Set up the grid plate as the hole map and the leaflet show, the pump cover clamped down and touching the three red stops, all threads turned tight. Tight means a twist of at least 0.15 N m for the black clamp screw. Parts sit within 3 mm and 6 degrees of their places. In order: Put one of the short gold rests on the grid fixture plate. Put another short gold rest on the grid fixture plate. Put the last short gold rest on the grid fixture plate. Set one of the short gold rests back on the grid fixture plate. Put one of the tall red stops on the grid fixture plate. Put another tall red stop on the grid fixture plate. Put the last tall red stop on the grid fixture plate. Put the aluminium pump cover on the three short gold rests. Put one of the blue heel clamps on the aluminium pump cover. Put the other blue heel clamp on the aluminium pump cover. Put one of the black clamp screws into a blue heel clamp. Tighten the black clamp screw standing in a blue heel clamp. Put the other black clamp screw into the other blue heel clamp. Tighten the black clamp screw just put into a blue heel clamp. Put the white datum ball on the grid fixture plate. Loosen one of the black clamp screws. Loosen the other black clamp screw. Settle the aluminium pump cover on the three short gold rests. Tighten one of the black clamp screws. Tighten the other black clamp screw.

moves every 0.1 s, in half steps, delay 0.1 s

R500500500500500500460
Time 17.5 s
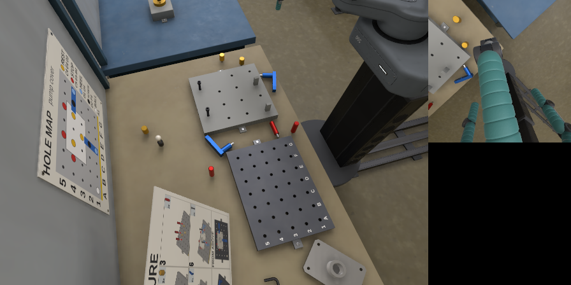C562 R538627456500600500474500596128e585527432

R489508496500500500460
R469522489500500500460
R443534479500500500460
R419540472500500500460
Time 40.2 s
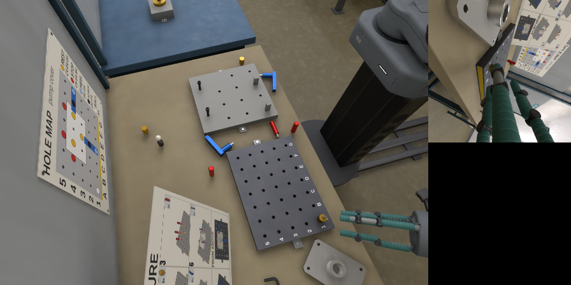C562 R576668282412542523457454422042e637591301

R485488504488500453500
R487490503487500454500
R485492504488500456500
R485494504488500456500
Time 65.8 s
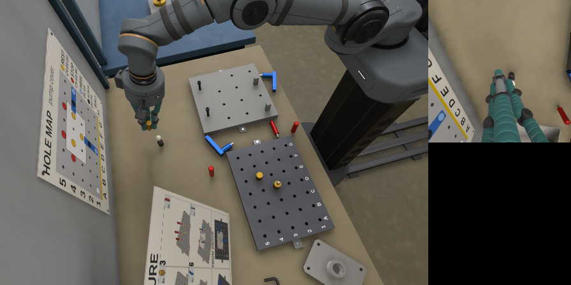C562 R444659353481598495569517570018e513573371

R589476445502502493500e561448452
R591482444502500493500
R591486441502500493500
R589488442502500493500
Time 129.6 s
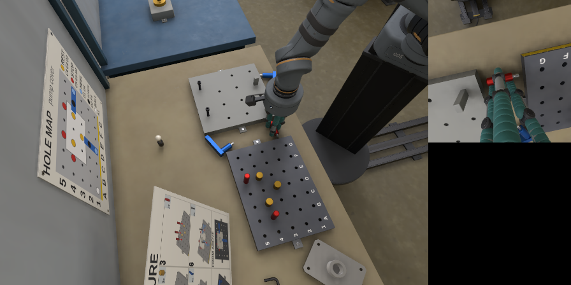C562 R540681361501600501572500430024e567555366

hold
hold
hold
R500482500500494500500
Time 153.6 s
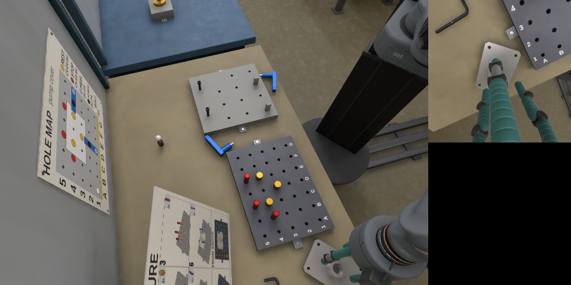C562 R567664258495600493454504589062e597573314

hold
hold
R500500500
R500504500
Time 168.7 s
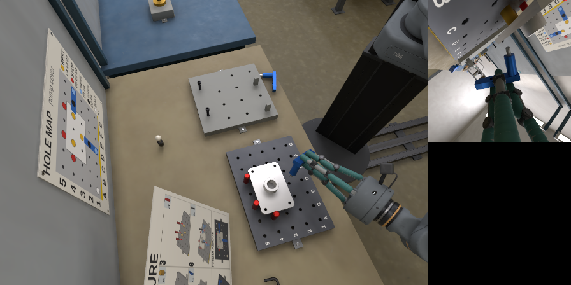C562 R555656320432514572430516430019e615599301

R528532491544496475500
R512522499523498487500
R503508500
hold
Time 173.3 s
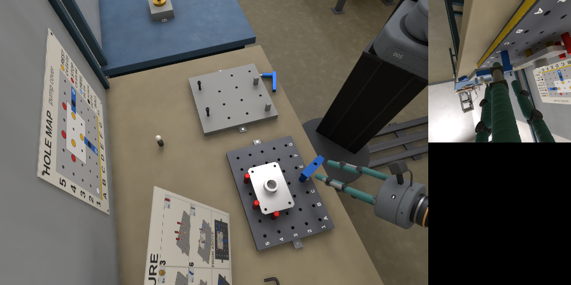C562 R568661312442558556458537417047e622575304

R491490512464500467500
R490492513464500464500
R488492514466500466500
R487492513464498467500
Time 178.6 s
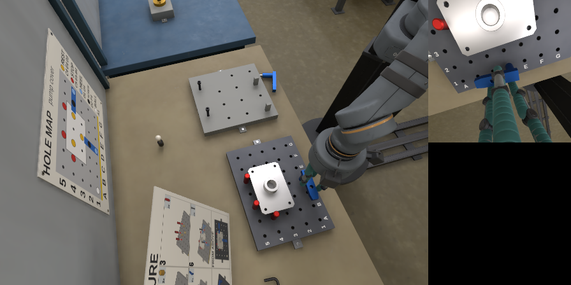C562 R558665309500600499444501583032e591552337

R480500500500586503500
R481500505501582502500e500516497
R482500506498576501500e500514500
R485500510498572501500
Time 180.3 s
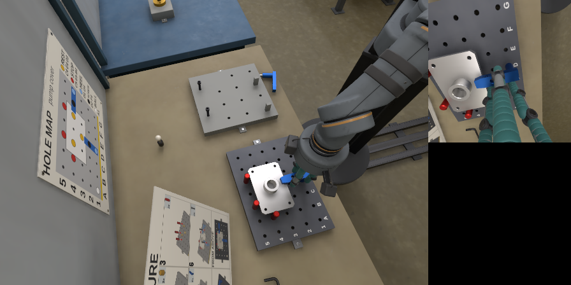C562 R550666312499600500571501570032e590556338

hold
hold
hold
R498502501499500498512
hold
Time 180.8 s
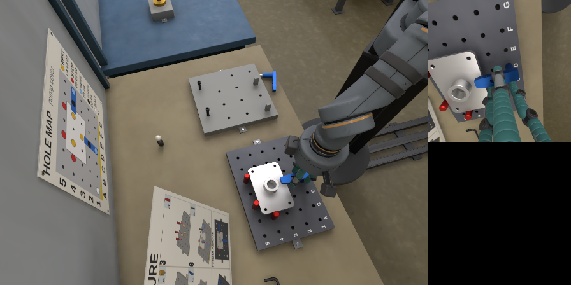C562 R550666312498600500571501571032e590557338

hold
hold
hold
hold
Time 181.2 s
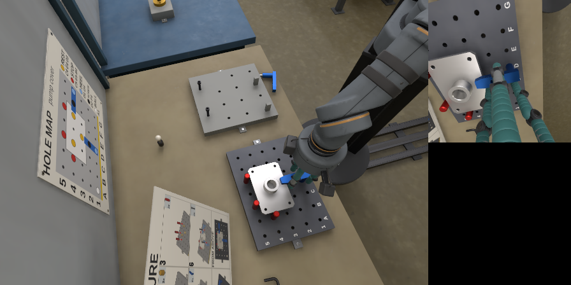C562 R550667312499600499571501571045e590557338

hold
hold
R502482499
R501464504500498500500
R499458528500490500500
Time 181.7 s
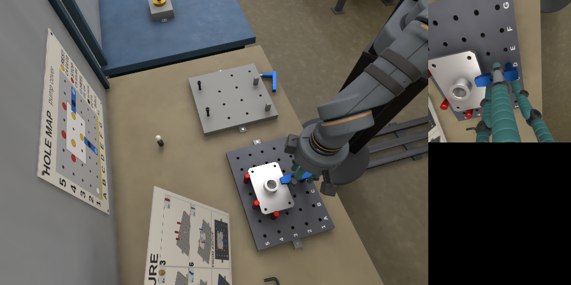C562 R550664312499600499571501571045e590556338

R497464558502482499500
R496474585502474499500
R497482599502468499500
R497488606500466497500
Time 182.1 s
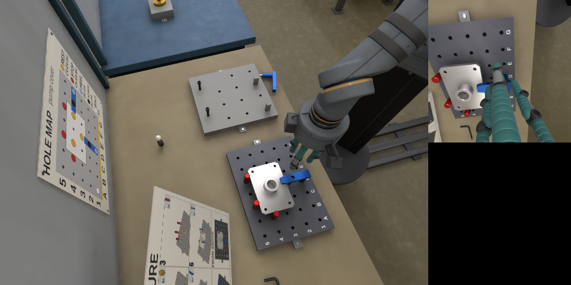C562 R550657326499600499559501581045e592549346

R496492608500464497500
R496498608502462499500
R496500608503462498500
R496500608503460498500
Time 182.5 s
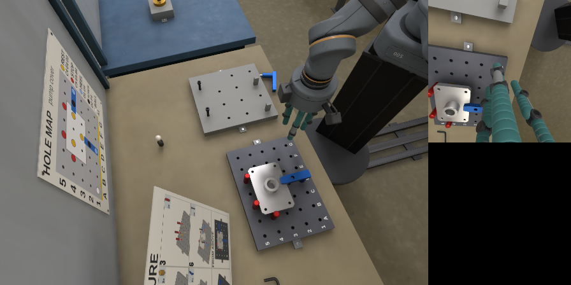C562 R549656349500600499535501594045e591542359

R496502608500460497500
R496506608500460497500
R497508609502460499500
R496510608502462499500
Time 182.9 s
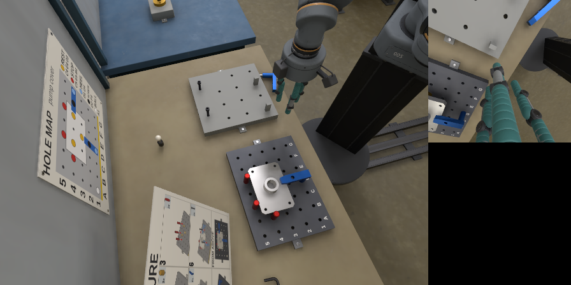C562 R548657372502600499506501600045e587540372

R497514606502462499500
R497518606502462496500
R497524606500464497500
R497532599502468499500e471522561
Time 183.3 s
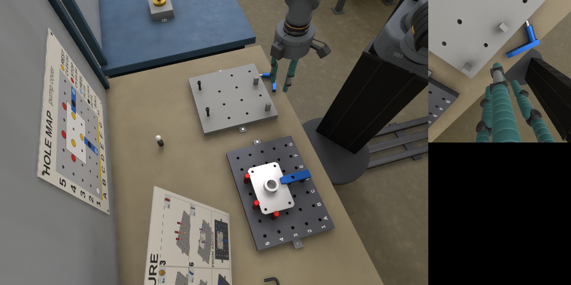C562 R547660395503600500477501597045e582540385

R498538588502470499500
R500540561502478499500
R499538534500488500500
R500522513
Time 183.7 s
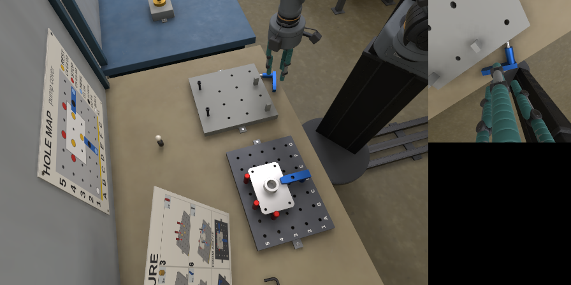C562 R547668411504600500459502591045e575545398

hold
hold
hold
R500518500502500499493
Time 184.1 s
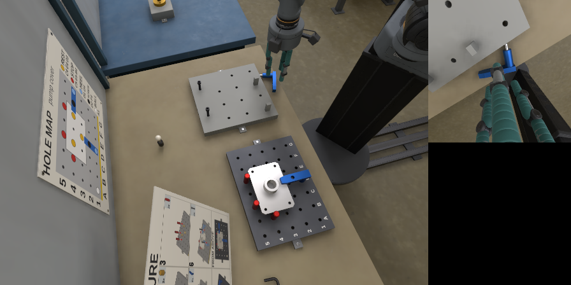C562 R547670412504600500459502591045e574547400

R500534500
R500538500
R501534502
R503526500
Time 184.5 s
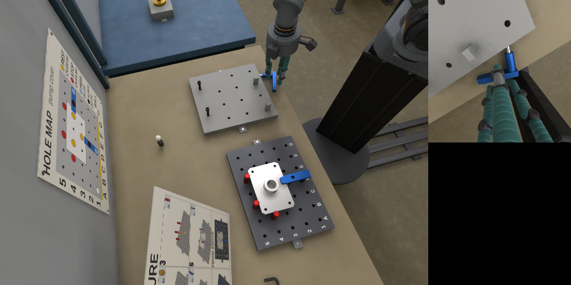C562 R547676412505600500459502591038e571550401

R502518499
hold
hold
R500500500
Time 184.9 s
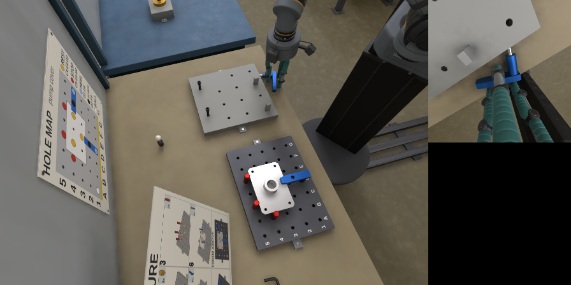C562 R548680412505600500459502591038e569553402

hold
R500500500500500500462
hold
hold
hold
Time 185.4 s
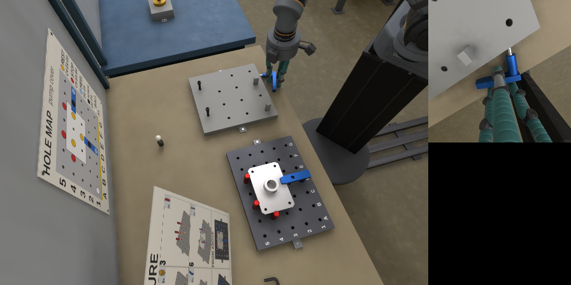C562 R548680412505600500459502591029e569553402

hold
hold
hold
hold
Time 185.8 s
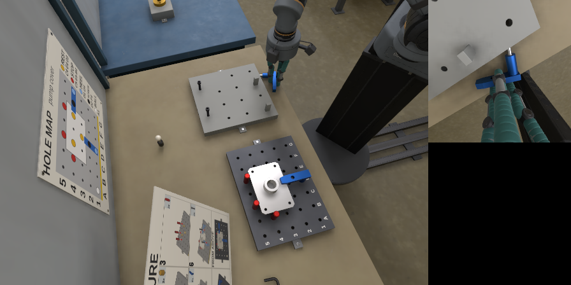C562 R548680412504600500459501591020e569553402

hold
hold
R500480500501494502500
R500458497505486506500
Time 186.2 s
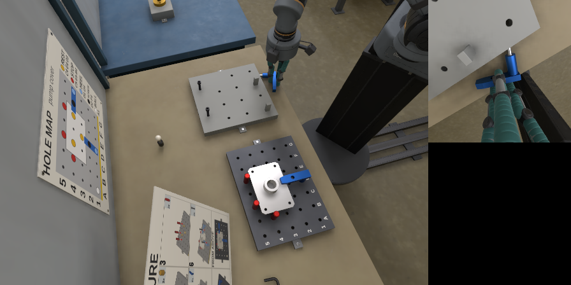C562 R548679412504600500458501591019e569553402

R502446483516466513500
R501444469526448520500
R503452455533442520500
R505462448535444516500
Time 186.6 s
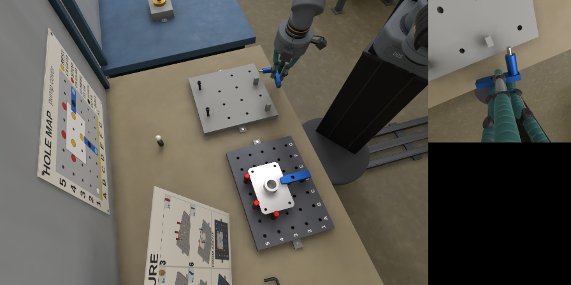C562 R548668408491599513435484575019e579545392

R506472447537446514500
R506476449540446512500e587518423
R504480451543446509500e575524433
R501484446547446508500e568530434
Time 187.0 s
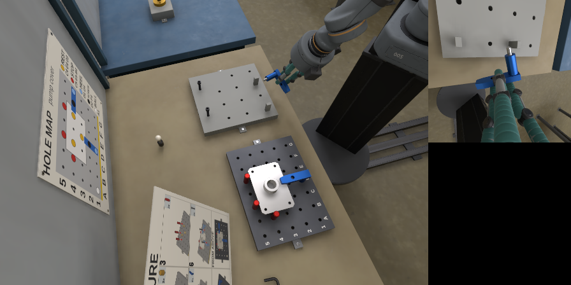C562 R549663397472591531414462535019e599546374

R502484445552448508500
R504484443555450505500
R503486442557452501500
R501490440559454497500
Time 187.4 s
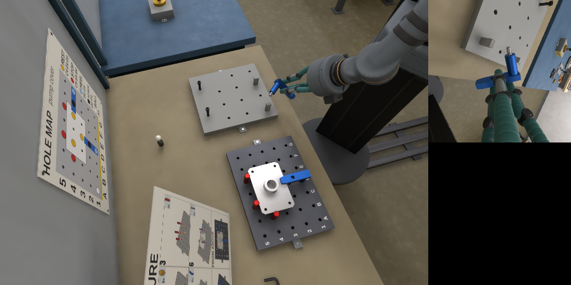C562 R550660385454575548412455485019e611552360

R504492441560458496500
R507494441562462495500
R507494441565464492500
R506496439567468491500
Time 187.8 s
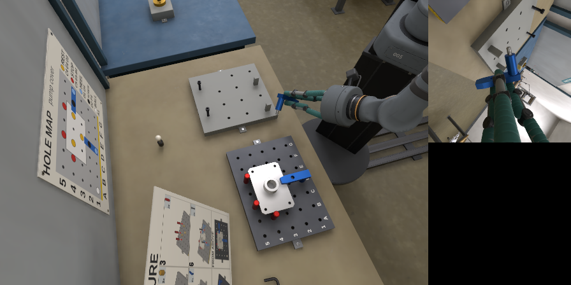C562 R551658373440552561421476443019e613563342

R506498439568474490500
R507500438570478488500
R508504435569482487500
R506508434569486487500
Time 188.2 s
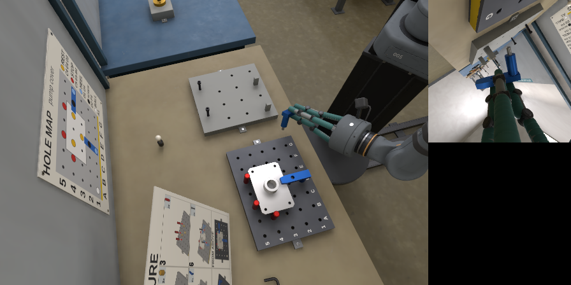C562 R553658359431524569433517427019e613581323

R507516441560490489500
R506524452544494491500
R503520472525496493500
R501508492509498498500
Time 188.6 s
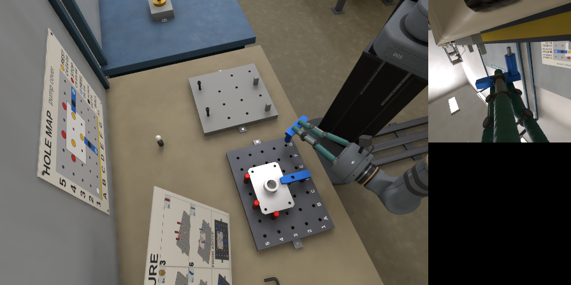C562 R554661347429502570440549437019e615602310

Re504502505
hold
hold
R500502500
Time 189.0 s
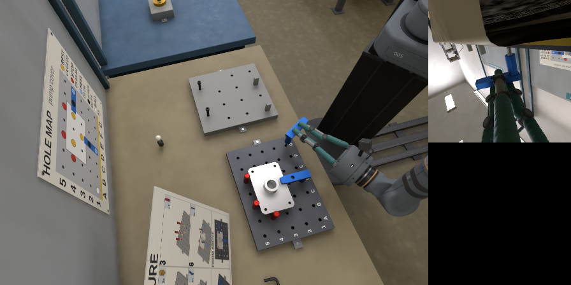C562 R554662347428501569440550437019e616605310

R499506498
R500510497500500503500
R502510499
R500508500
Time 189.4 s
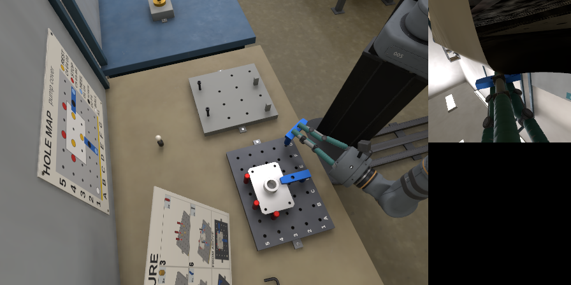C562 R554663347428500570440550438019e616606310

R500506500
R500508500
R500512500
R500514500
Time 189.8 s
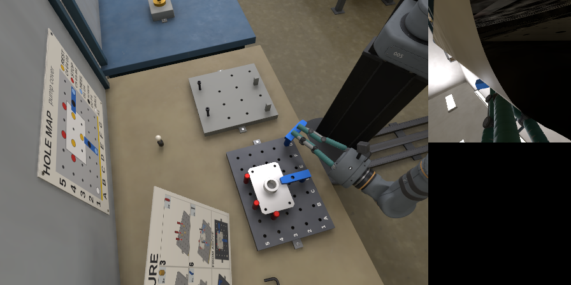C562 R554665347428500569440550437019e616608310

R500514500
R500512500
hold
hold
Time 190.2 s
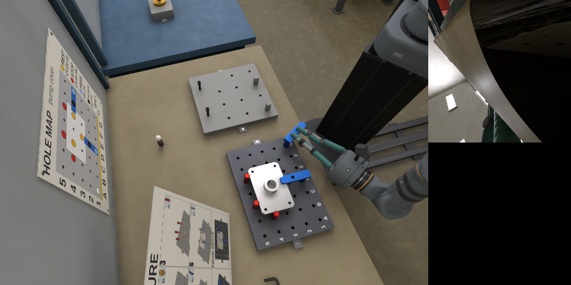C562 R554668347428500570439549438019e616611310

R500504500499500498515
hold
hold
hold
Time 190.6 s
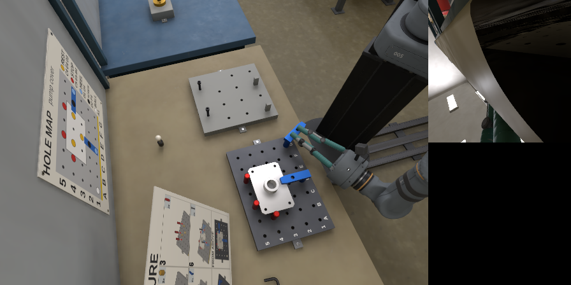C562 R554668347428500570439549437027e616611310

R499500498502500499500
hold
hold
hold
R513500487500500500518
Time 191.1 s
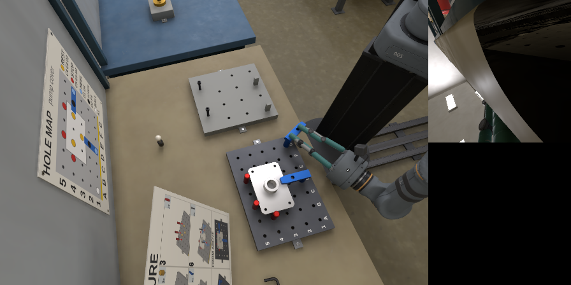C562 R554668347428500570440550438034e616612310

R527500473
R532498467497500500500
R531496471492500499500
R518492481473500495500
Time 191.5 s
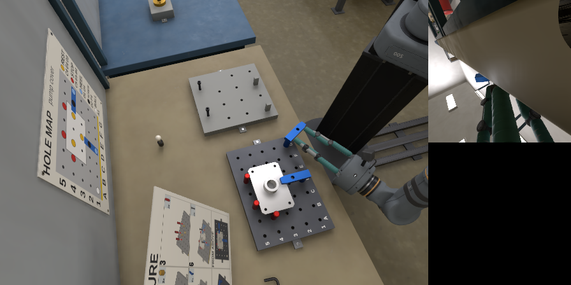C562 R559668342428501569440549437046e620612308

R510486490457502491500
R506482498449504490500e515384532
R504482499449506490500e513386543
R501484502449510490500e506394549
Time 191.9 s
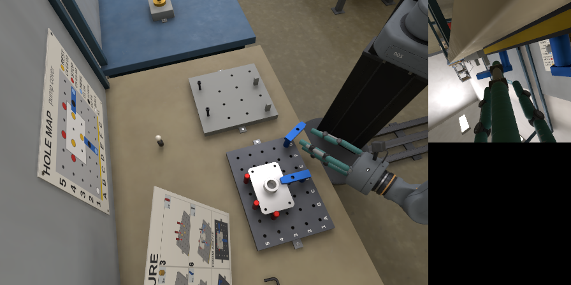C562 R562665339429523567441534426052e625594310

R497486502449512487500
R495488507449514487500
R495490507450514486500
R493488508452516484500
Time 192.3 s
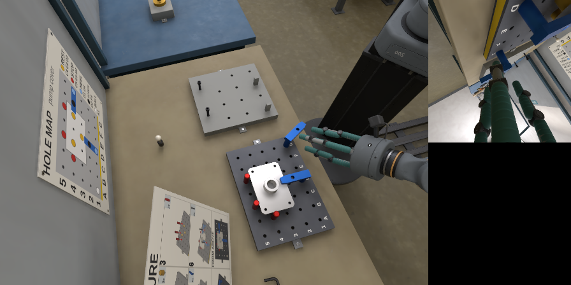C562 R561662340437553557437509423052e625572321

R493490508454520483500
R492492509455522482500
R492492509455522479500
R490492510455524479500e468448563
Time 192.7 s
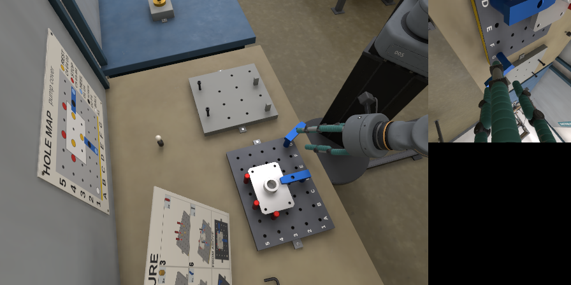C562 R560660342452577542427492432052e622556335

R490492510457524478500e463454560
R489494511460526475500e454460554
R489494511461526473500e444470552
R487498513462526471500e436478551
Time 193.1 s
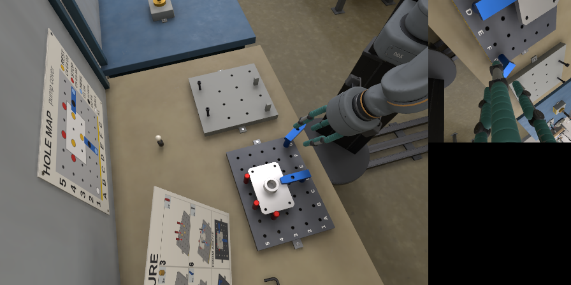C562 R559658344471593522414485451052e615546347

R486498514465526472500
R486504514473520475500
R487508513480514480500
R493506508489508489500
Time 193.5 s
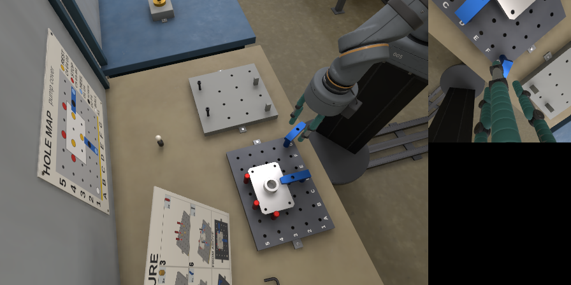C562 R556658347492600502405493471052e602543357

hold
hold
hold
R500502500
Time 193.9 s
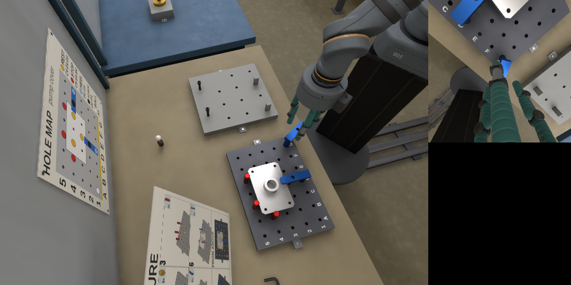C562 R555658348496600497403496474052e598544359

hold
R500502500
R501502502
R501502502
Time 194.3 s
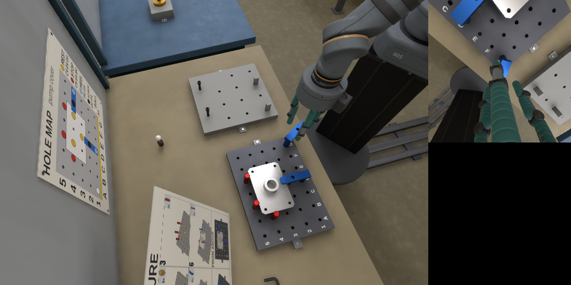C562 R555659348497600497403496474052e598544359

hold
hold
R501514502498498501500
R501526502496498501500
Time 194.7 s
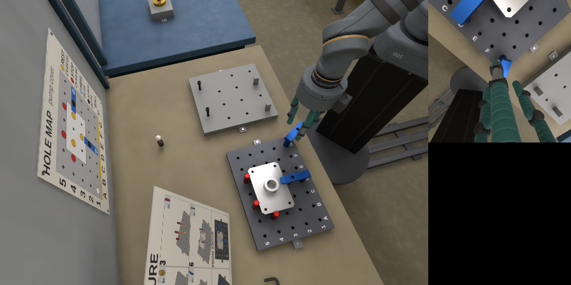C562 R555659348496600497404496474052e598544359

R501530502
R497526500
R499520498
R499514498
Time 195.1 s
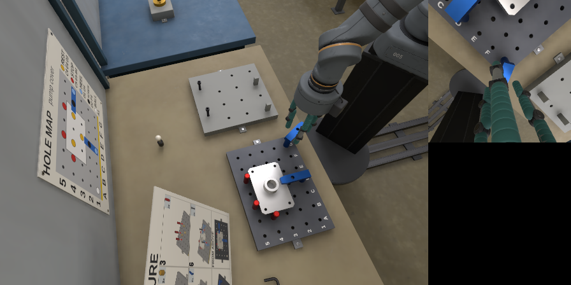C562 R555665348496600495404495474052e595547360

R502508499
hold
hold
hold
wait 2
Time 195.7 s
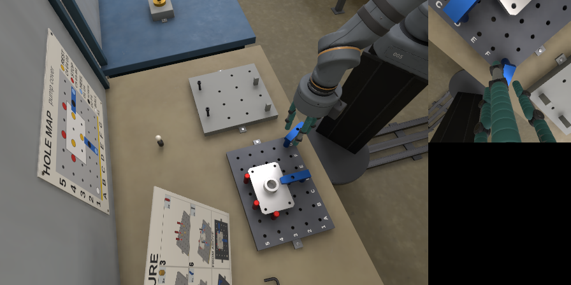C562 R555667348496600495404495474052e594548359

R500498500
hold
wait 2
R499500498500500500460
R499500498500500500460
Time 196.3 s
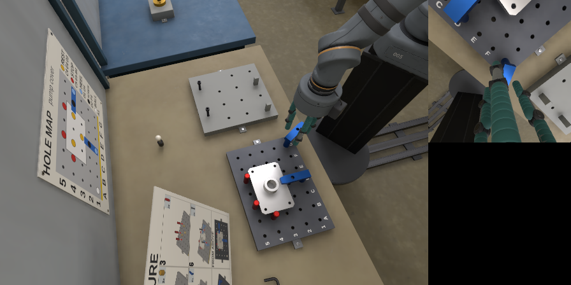C562 R555667348496600495404495474052e594547359

R500500500500500500460
R498500501500500500460
R498500501500500500463
R500500500
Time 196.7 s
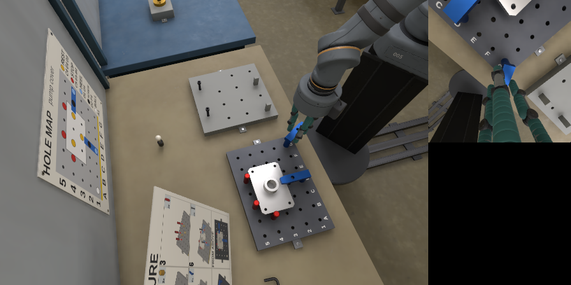C562 R555667348496600495404495473034e594548359

hold
hold
hold
hold
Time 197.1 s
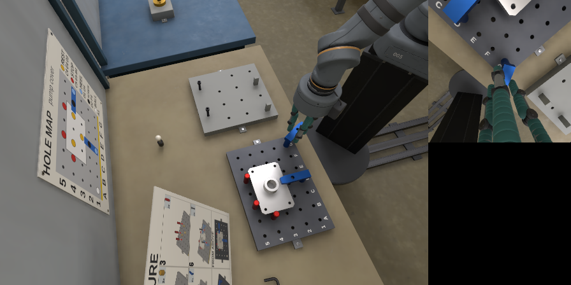C562 R555667348496600495404495474033e594548359

hold
hold
R501480502
R500460500500504500500
R487452493500532497500
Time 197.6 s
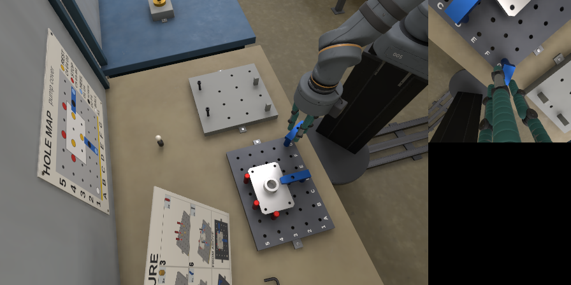C562 R555664348496600495404495474033e595547360

R468454485499566496500
R449466474498590494500
R438480467498602494500
R437490465498608494500
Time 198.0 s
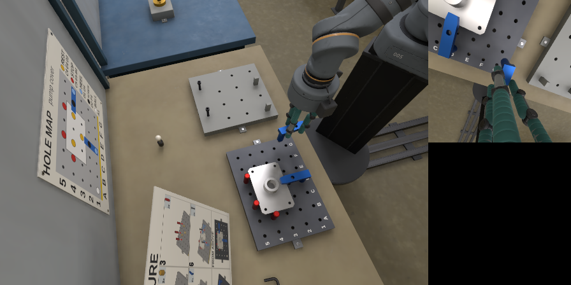C562 R547655344498600497403499525032e595545358

R437496465498610497500
R437500465499610498500e458544479
R437504465499608498500e458550479
R437510465499608498500
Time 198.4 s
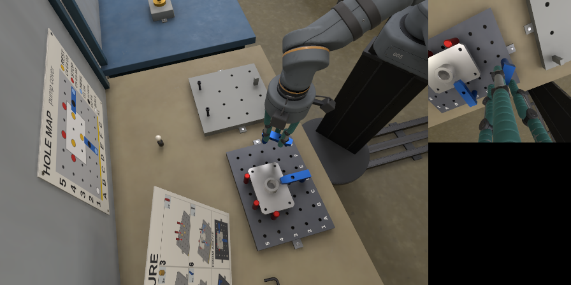C562 R533654337500600499453501588032e585553354

R436516467500604500500
R445524472500582500500
R460528478500554500500
R480518488498528501500
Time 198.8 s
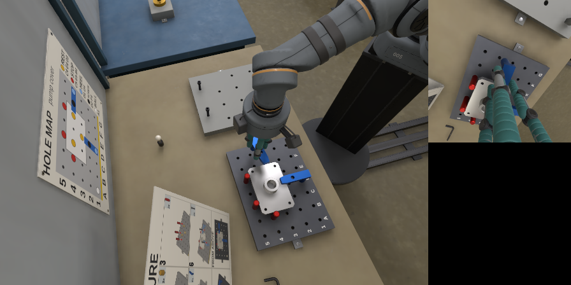C562 R521659330501600500519500598032e574564350

hold
hold
hold
R500508500
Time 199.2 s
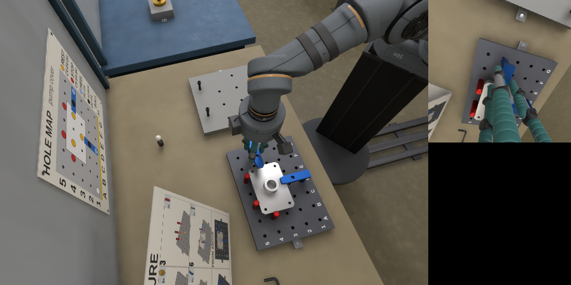C562 R520660329500600499526501597032e572568349

R500514500502500499500
R501512502
R500506500
R500508500
